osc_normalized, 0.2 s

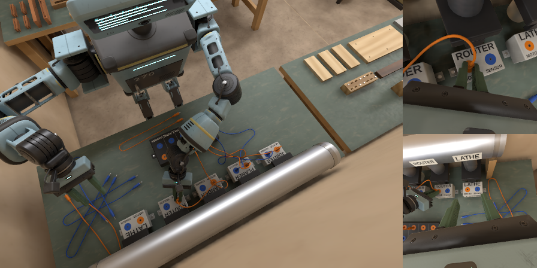R 527 -355 291, 61 10 -78, 16 -99 0, 46. L 622 -135 67, 55 -30 -78, -50 -86 -2, 11. Base. Camera 725 -95 935, -34 19 -92, 45 89 2

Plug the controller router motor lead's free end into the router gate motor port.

[0.000, 0.000, 0.000, 0.000, 0.000, 0.000, 0.16, 0.000, 0.001, -0.012, 0.000, 0.000, 0.000, 0.99, 0.000, 0.000, 0.000]
